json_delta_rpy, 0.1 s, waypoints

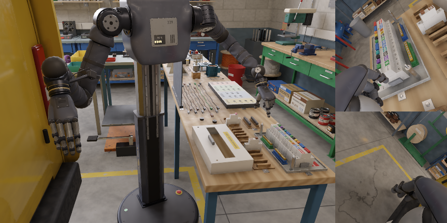R 427 -436 282, 0 0 -100, 100 0 0, 96, tips 15 -12 123, 21 106 124, 4 106 125, -13 107 122, -28 104 102. L 220 540 107, -1 0 -100, -99 14 1, 72, tips 15 12 123, 15 -105 124, 6 -43 74, -10 -40 66, -21 -39 59. Base. Camera 1125 -448 664, -83 38 -41, 42 91 0

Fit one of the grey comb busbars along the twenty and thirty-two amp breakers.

{"right": {"position": {"x": 0.5, "y": -0.2, "z": 0.6}, "thumb": {"thumb_x": 0.0, "thumb_y": 0.1, "thumb_z": 0.0}}, "left": {"position": {"x": -15.8, "y": 3.0, "z": -5.0}, "rotation": {"roll": 0.1, "pitch": -0.1, "yaw": -5.4}, "thumb": {"thumb_x": 0.1, "thumb_y": 0.6, "thumb_z": 0.4}, "index": {"index_x": -0.1, "index_y": -0.5, "index_z": 0.7}, "middle": {"middle_x": -0.2, "middle_y": -0.1, "middle_z": -0.3}, "ring": {"ring_x": 0.0, "ring_y": 0.0, "ring_z": 0.1}, "little": {"little_x": 0.2, "little_y": 0.4, "little_z": -0.8}}}
